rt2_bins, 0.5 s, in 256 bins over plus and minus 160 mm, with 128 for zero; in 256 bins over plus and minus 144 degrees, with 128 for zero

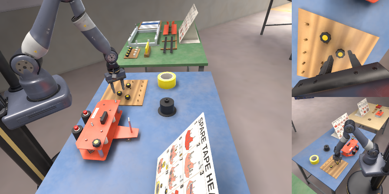R 428 -79 45, 0 0 -100, -100 8 0, 48. Base. Camera 159 -918 625, 38 70 -61, 84 -53 -9

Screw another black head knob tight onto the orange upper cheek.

0 129 128 108 128 128 128 143 128 128 128
